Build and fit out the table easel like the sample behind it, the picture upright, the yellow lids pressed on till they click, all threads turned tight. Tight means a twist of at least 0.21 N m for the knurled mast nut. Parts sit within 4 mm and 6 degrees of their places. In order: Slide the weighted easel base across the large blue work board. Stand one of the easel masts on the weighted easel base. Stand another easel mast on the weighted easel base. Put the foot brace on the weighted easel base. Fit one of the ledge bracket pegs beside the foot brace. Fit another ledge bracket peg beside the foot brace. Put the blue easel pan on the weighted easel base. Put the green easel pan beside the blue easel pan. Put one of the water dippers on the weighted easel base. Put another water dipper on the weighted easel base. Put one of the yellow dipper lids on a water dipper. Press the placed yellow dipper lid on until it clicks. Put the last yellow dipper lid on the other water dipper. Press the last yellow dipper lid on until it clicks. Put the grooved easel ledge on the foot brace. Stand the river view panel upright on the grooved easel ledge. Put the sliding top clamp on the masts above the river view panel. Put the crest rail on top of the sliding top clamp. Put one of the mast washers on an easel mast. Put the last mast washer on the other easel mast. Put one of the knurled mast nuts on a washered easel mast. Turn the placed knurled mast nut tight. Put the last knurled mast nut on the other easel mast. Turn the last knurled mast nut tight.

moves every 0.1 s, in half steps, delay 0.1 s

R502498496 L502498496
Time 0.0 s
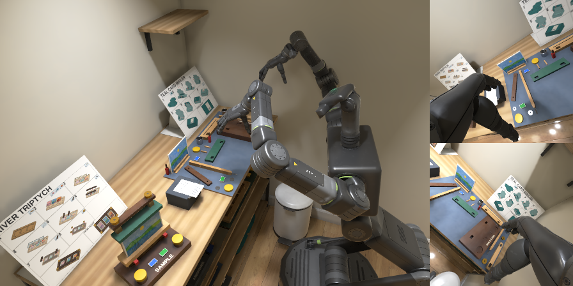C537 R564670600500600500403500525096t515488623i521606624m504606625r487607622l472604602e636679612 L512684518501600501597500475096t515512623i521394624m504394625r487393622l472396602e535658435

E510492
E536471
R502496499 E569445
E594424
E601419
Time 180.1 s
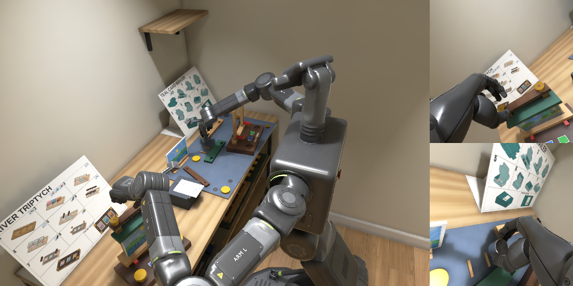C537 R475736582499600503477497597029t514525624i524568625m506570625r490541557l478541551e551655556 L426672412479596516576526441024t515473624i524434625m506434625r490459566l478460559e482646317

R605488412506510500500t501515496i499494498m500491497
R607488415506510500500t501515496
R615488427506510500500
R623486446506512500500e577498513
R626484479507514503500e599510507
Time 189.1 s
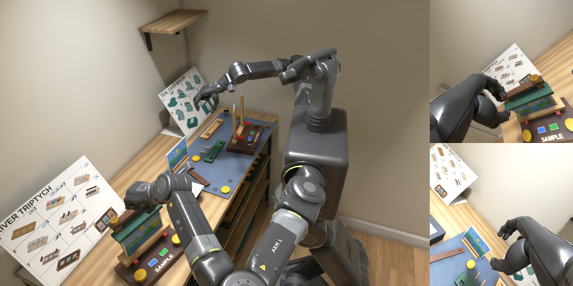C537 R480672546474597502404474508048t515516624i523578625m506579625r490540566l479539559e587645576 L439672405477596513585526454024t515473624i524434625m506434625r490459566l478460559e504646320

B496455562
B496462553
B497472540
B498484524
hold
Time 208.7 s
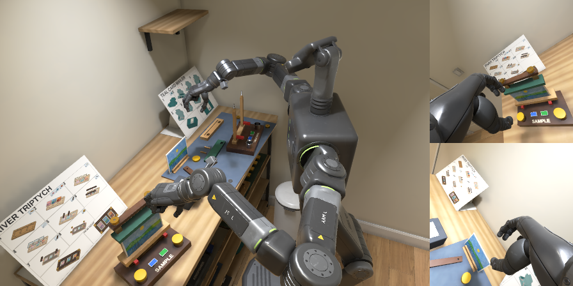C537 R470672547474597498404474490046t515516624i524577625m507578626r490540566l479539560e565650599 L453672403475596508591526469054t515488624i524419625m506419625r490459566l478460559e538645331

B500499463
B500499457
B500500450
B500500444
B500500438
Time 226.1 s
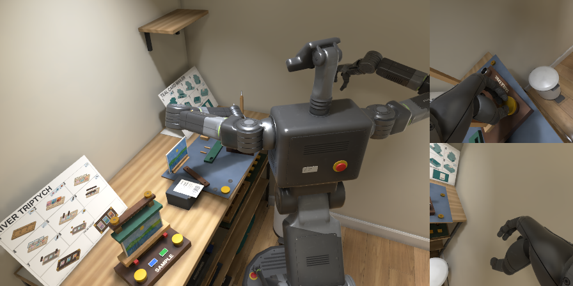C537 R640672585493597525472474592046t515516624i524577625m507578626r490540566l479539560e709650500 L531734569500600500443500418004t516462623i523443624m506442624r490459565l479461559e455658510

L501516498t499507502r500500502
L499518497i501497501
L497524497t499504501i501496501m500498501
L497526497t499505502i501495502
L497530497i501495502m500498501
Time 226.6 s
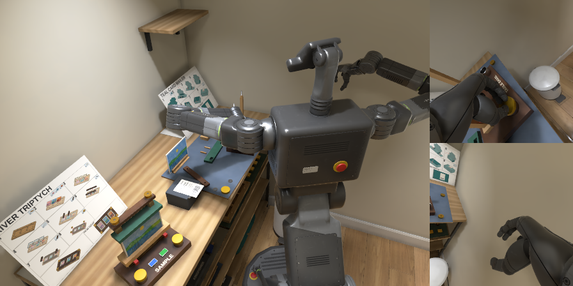C537 R640672584492596525472474592046t515516624i524577625m507578626r490540566l479539560e709650500 L532735569500600501443501418007t515464623i523443624m506441624r490460566l478461560e455659510

L495532496t500501501i500497501m500500501
L495534496t501496499i500501500m500503499r500500498l501500498
Lt501495499r500500497
Lt501496499i500501500r500500497l501500497
Lt501497500r500500497
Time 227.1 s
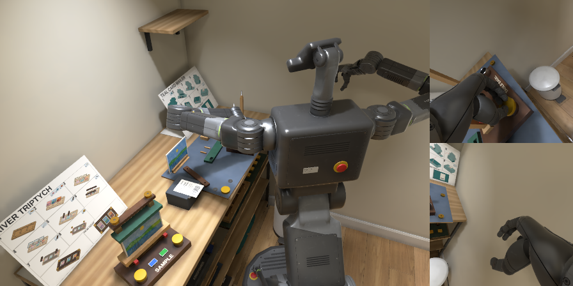C537 R640672584492596525472474592046t515516624i524577625m507578626r490540566l479539560e709650500 L532735569500600501443501418007t514464623i523442625m506443624r490460563l479461558e456660510

Lt501498500i501500500m500499500r500500497l500500497
Li500499500m500499501r500499498l500499498
L493530496t501499500m500498501
L492506493498502499500t501505501i500494501m500494501r500500501l500500501
L487482483498504499500t501516502i501484502m500484502r500500502l500501502
L470470450500516500500t500523501i501481501m500480501r500500505l500502503
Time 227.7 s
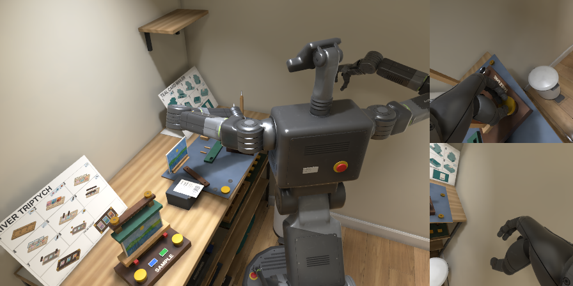C537 R640672584492597525472474592046t515516624i524577625m507578626r490540566l479539560e709650500 L532735569500600500443500418012t515466624i523439625m506438625r490460561l479460555e455659510

L455470414503530499500t500519500i500483500m500483500e449464418
L443496386503538499500m500491499r500500502l500500502
L441516378503542499500t500504500r500500501
L439528377501544498500i500499500
L443524380501546498500l500499501
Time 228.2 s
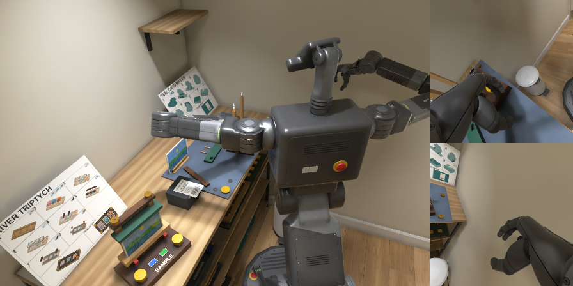C537 R639672584492597525472474592046t515516624i524577625m507578626r490540566l479539560e709649500 L519734545501600502422502437054t515488624i524419626m506419625r490460566l478462559e444654490

L445518379500546500500
L448512378497546501500
L447508373497548501500
L450506376497548501500
L455508388497544501500
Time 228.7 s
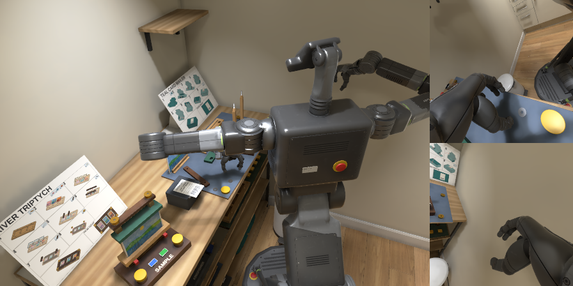C537 R639672584492597525472474592046t515516624i524577625m507578626r490540566l479539560e709649500 L505738515501600502404501471054t515488624i524419626m506419625r490460566l478461560e439655458

L462514405496538501500
L471526434496526501500
L481534462497516501500e498492499
L490526484
hold
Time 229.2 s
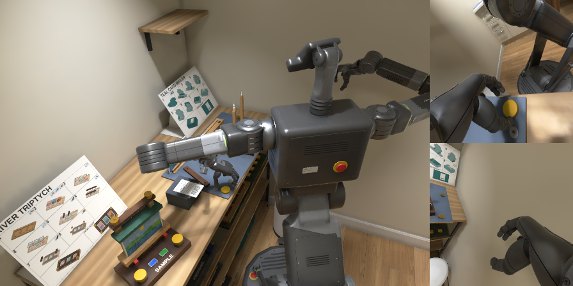C537 R639672584493597525472474592046t515516624i524577625m507578626r490540566l479539560e709649500 L498743497500600501400500495054t515488624i524419626m506419625r490460566l478461560e442654442

hold
hold
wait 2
L501500503
L501500504
hold
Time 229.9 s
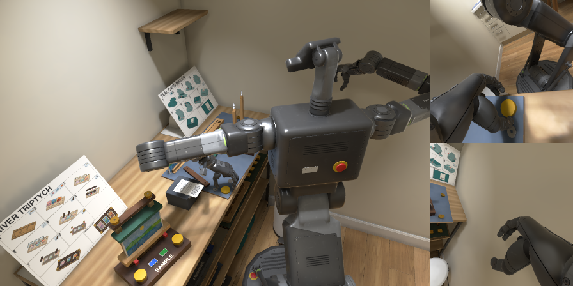C537 R639672584493597525472474592046t515516624i524577625m507578626r490540566l479539560e709649500 L498744497500600501400500495054t515488624i524419626m506419625r490460566l478461560e441654443

hold
hold
L499510502
L499520504
L499526504
L499522504
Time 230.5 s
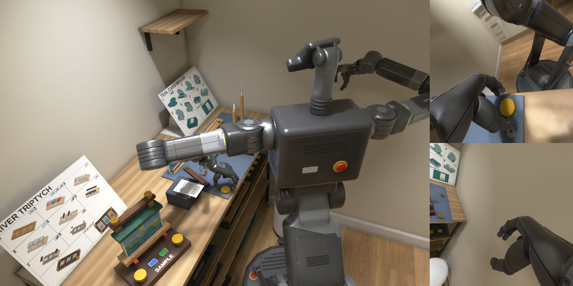C537 R639672584493597525472474592046t515516624i524577625m507578626r490540566l479539560e709650500 L498746497500600500400500495054t515488624i524419626m506419625r490460566l478461560e441654446

L499518502
L499512502
L500506500
hold
hold
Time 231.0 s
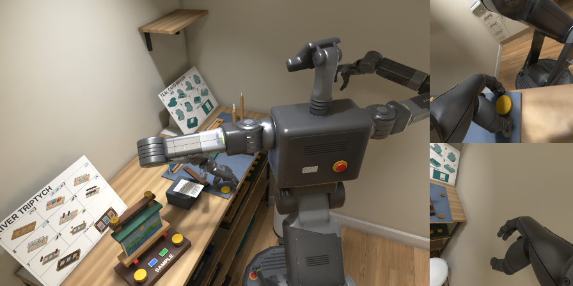C537 R639672584493597525472474592046t515516624i524577625m507578626r490540566l479539560e709650500 L498750498500600500400500495054t515488624i524419626m506419625r490460566l478461560e440655449

hold
Lt500494500i500506500m500505500
Lt500489500i500511500m500511500
Lt500488500i500512500m500512500
Lt500497500i500502500m500501500
Lt501493499i500501499m500502499r500500498l501500498
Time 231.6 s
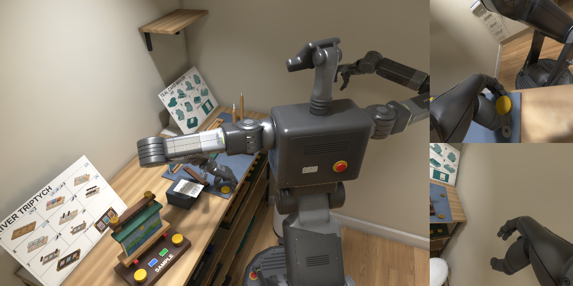C537 R639672584493597525472474592046t515516624i524577625m507578626r490540566l479539560e709650500 L498750497500600500400500495037t515480625i524428626m506427626r490460566l478461560e440655449

Lt501486497i499504499m500505498r500500497
Li499506499m500507498l501500497
Lt500489498i499507499m500508498r500500497
Lr500500497l501500498
Ll500500498
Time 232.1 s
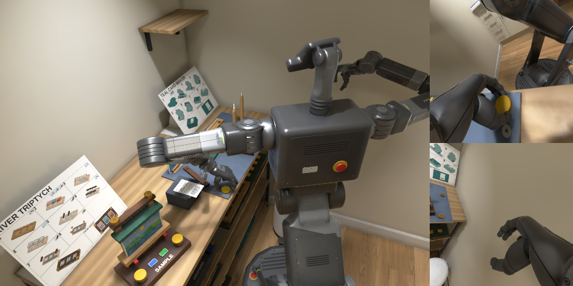C537 R639672584493597525472474592046t515516624i524577625m507578626r490540566l479539560e709650500 L498750497500600500400500495035t515477624i524428625m506426625r491460563l479461557e440655449

Lr499500497l500500498
hold
Lr500499497l500499498
L501496503
L505474510498498499500
L511452525500492500500i500505499r499499498l500499498
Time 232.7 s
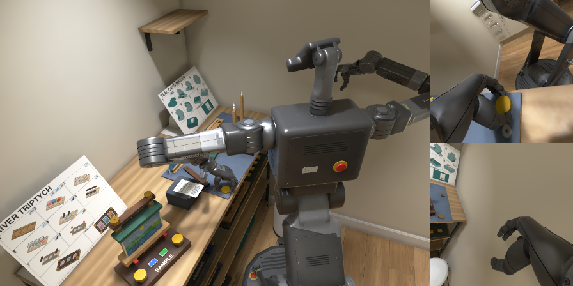C537 R639672584493597525472474592046t515516624i524577625m507578626r490540566l479539560e709650500 L498750498500600500400500495035t515478624i524429625m506427625r490459558l479460553e440655449

L526444557503476499500
L541452587503462497500
L552464612506454496500r500498499l500499499
L554474619506452496500t500488497
L552482616506452496500t500486497i499506499m500508498
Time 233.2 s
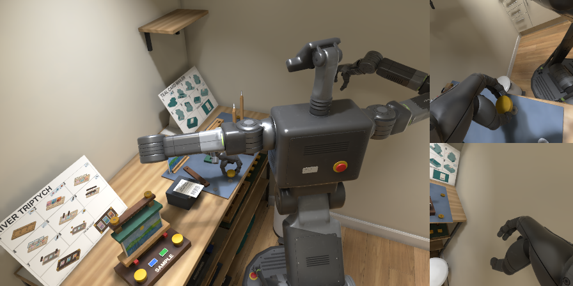C537 R639672584493597525472474592046t515516624i524577625m507578626r490540566l479539560e709650500 L506739516502600503405503469035t515478624i524429625m506427625r490457556l478458551e440655455

L550484611506452496500t501484496i499508498m500510497
L549486607508452496500e509522587
L547486602508452496500t501484496e516540579
L549486602508450496500e521556576
L549484609508446496500
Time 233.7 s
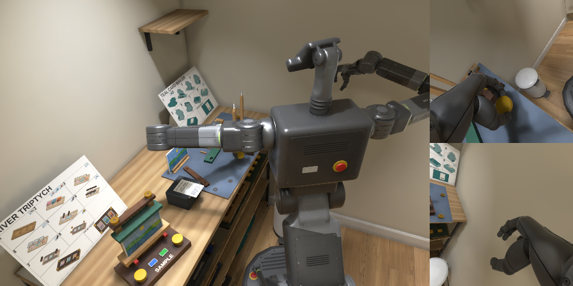C537 R639672584493597525472474592046t515516624i524577625m507578626r490540566l479539560e709650500 L519735543503600508425508434035t515478624i524430625m507427625r490457556l478458550e441660477

L550484616508440496500
L550482616508438496500
L547482612508438496500
L546484610508440496500
L545484607507440498500
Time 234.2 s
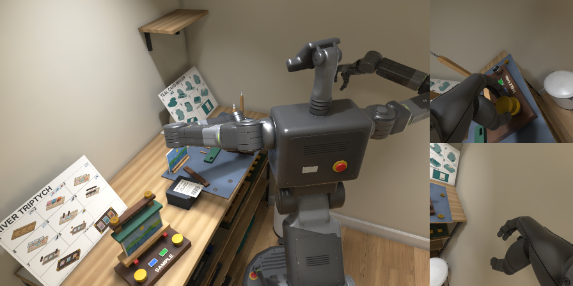C537 R640672585493597525472474592046t515516624i524577625m507578626r490540566l479539560e709650500 L532731571502599514466514407035t515478624i524430625m507427625r490457556l478458550e452674500

L544484603507440498500e597534597
L543486600504438499500e604526593
L541488600504440499500e613520586
L538494595504444499500e617518574
L535500585504448499500t502483496e613510560
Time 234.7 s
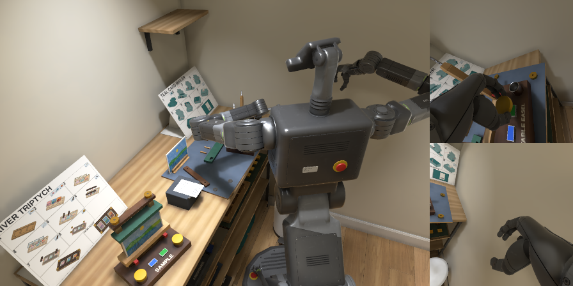C537 R640672585493597525472474592046t515516624i524577625m507578626r490540566l479539560e709650500 L543727597496598517516517403035t515478624i524430625m507427625r490457556l478458550e476683523

L528510568504456499500
L517524545504470501500
L507530523502484501500
L499520508502494501500
Lt501488498i499504499m499507498
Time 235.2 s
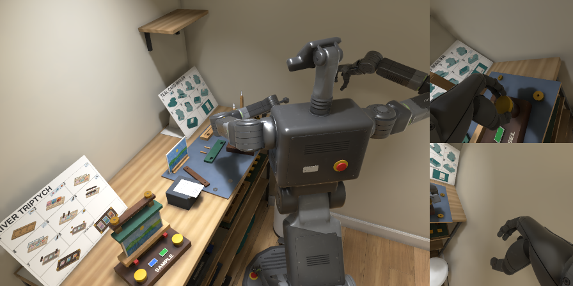C537 R640672585493597525472474592046t515516624i524577625m507578626r490540566l479539560e709650500 L549732610492598517541519411035t515478624i524430625m507427625r490457556l478458550e497686533

hold
hold
Lt501488498
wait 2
L497498495
hold
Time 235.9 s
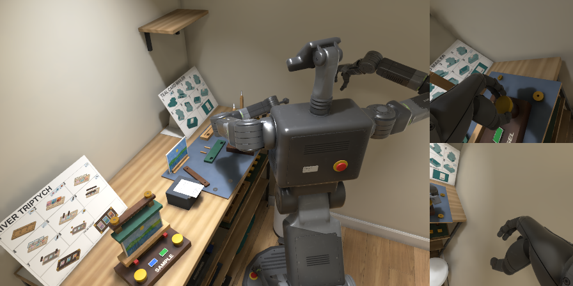C537 R640672585492597525472474592046t515516624i524577625m507578626r490540566l479539560e709650500 L549732610492598518541520411035t515478624i524429625m506427625r490457556l478458550e498686533

hold
hold
L497506497
L497512497499498502500
L496516499
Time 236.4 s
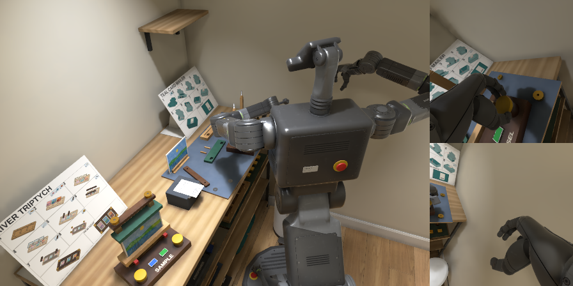C537 R640672585492597525472474592046t515516624i524577625m507578626r490540566l479539560e709649500 L548733610492598518542520411035t515478624i524429625m506427625r490457556l478458550e498686533

L498512499
L497508501
L497502503
L497498503498502499500
L494498504495500496500
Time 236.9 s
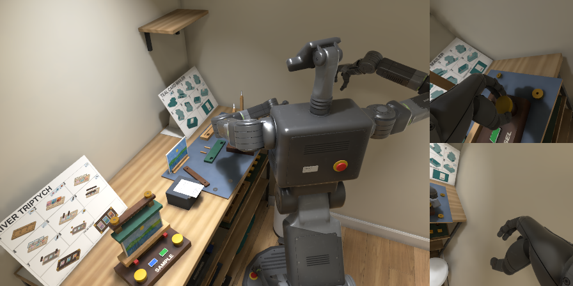C537 R640672585492597525472474592046t515516624i524577625m507578626r490540566l479539560e709650500 L548736611491598517542520411035t515478624i524429625m506427625r490457556l478458550e499688532

L494500504487500494500
L496502505482500490500
L497502503478500489500
L497502501480500489500t500488497
L498502499487500494500
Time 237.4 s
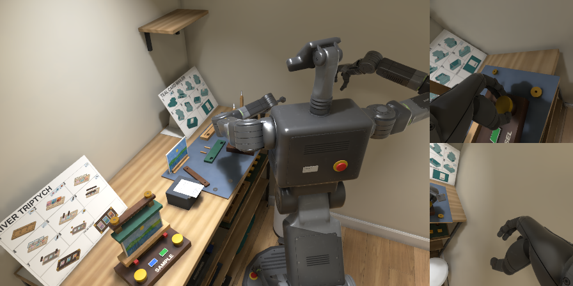C537 R640672585492597525472474592046t515516624i524577625m507578626r490540566l479539560e709650500 L548737612498600504543505410035t515478624i524429625m506427625r490457556l478458550e500686533

L499502497
hold
hold
Lt500490498m500506498
L497498497t500495499i500502500m500503499
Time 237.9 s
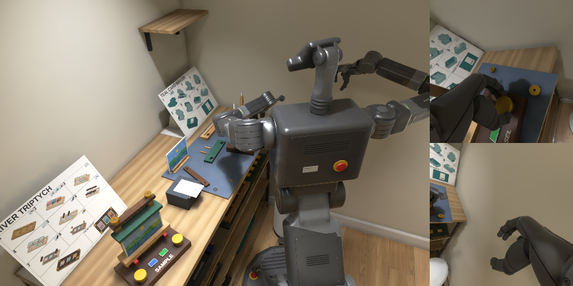C537 R640672585492597525472474592046t515516624i524577625m507578626r490540566l479539560e709650500 L548738612499600500543501410035t515478624i524429625m506427625r490457556l478458550e501686534

Lt500501500i500499500m500499500
hold
Lt500501500i500498500m500498500
Lt500502500i500498500m500498500
Lt500504500i500496500m500496500
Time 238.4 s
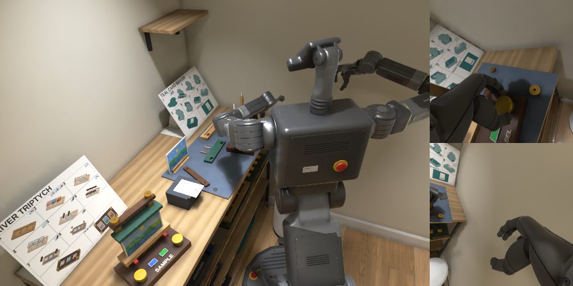C537 R640672585492597525472474592046t515516624i524577625m507578626r490540566l479539560e709650500 L548738611499600500543501410039t515480624i524427625m506425625r490457556l478458550e501686534

Lt500505500i500494500m500496500r500502504l500502503
hold
Lr500502507l501502506
Lr500500504l501501503
Lr500500502
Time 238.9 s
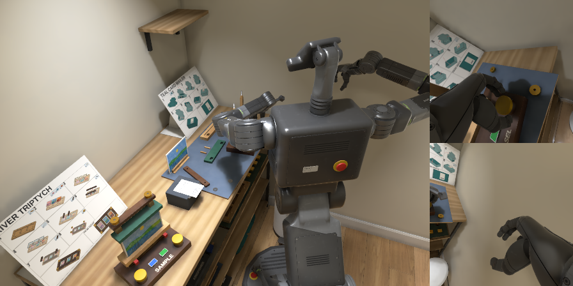C537 R640672585492597525472474592046t515516624i524577625m507578626r490540566l479539560e709650500 L548738611499600500543501410049t515485624i524421625m506421625r490459561l478460555e501686534

L499496497r500500502l500500502
L497486497
L493474496499500497500r500500502e490484505
L493476496r500500502l501500502
L495486496
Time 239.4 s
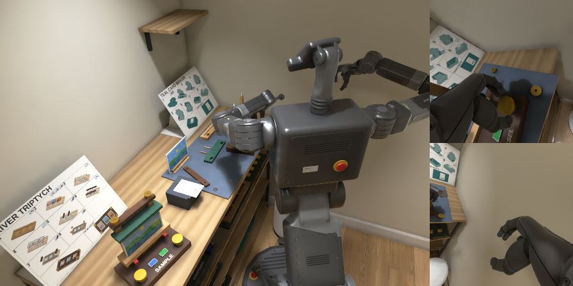C537 R640672585492597525472474592046t515516624i524577625m507578626r490540566l479539560e709650500 L547735611500600500543500410049t515485624i524421625m506421625r490459564l478461558e500685534

Lr500501501
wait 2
Lt500496500i500504500m500504500
Lt500490500i500509500m500509500
Lt500488500i500512500m500512500
Lt500489500i500512500m500512500
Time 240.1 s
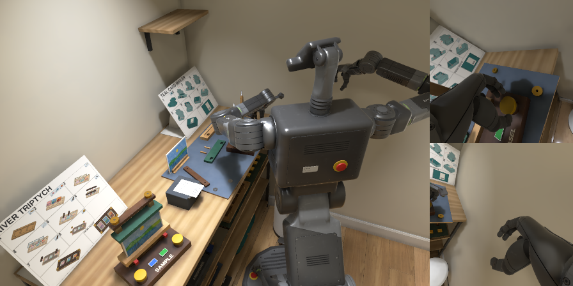C537 R640672585492597525472474592046t515516624i524577625m507578626r490540566l479539560e709650500 L547734611500600500543500410042t515481624i524425625m506425625r490460566l479461559e499684534

Lt500491500i500510500m500511500
Lt500496500i500505500m500505500
Lt500498500i500503500m500504500
Lt500497500
Lt500497499i499502499m500503499
Lt500501500i500501500m501500500
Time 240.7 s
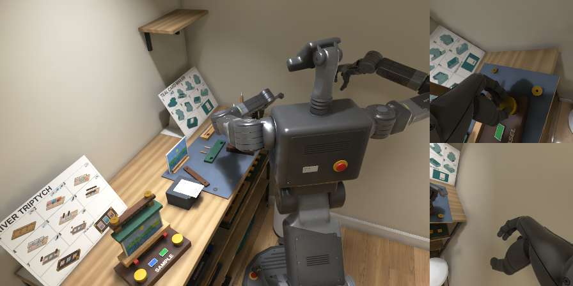C537 R640672585492597525472474592046t515516624i524577625m507578626r490540566l479539560e709650500 L547734611500600500543500410014t515468624i524439625m506440625r490460566l479461559e499684534

L499500497t500498500i500501500m500501500
L499506497t501491498i499504499m500504498r500500498l500500499
L499512497t500501500i500499500m500499500r500500499l500500499
L499514497t500502501i500499501r500500501l500500501
L499514497m500497501l500500501
L499520497i501497501m500498501
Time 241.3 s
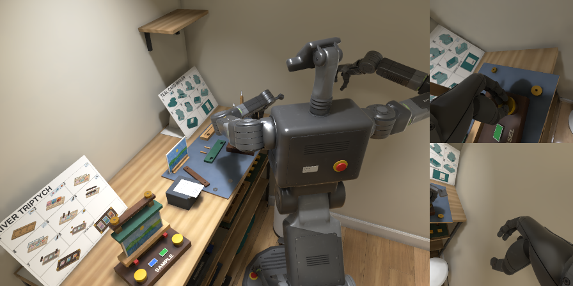C537 R640672585492597525472474592046t515516624i524577625m507578626r490540566l479539560e709650500 L547735611500600500543500410007t516464623i523442624m506441624r490460565l479461559e499685534

L497526497t499505502i501496501
L497528497i501495501
L497532497t499506502i501495501m500498501
Lt500507502
L495534496t500508502
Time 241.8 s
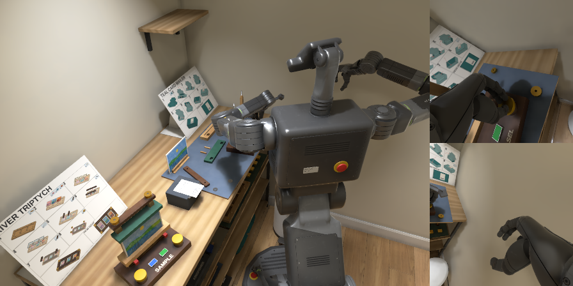C537 R640672584492596525472474592046t515516624i524577625m507578626r490540566l479539560e709650500 L547735611501600501543501410008t515463624i524441625m506440625r490460566l479461560e500685534

Lt500509502i500496501m501498501
hold
Lt501510502
L496534494t501510502
Lt501511503m500497502
L496532494i501496502
L496512494t502512503
L496484494
L495444496497500501500t501512502
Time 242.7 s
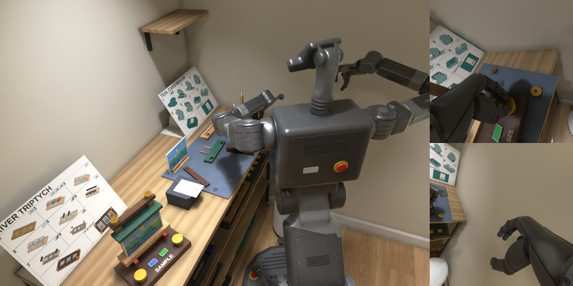C537 R640672584492597525472474592046t515516624i524577625m507578626r490540566l479539560e709650500 L547735611501600500543500410014t516468625i524439626m507439626r490460566l479461560e500685534

L496400499t500501500i500500499m500500499e489452515
L499374497t499493499i500503499m500502499e491436520
L499368496t499492498
L499368497
L499374497t500497499
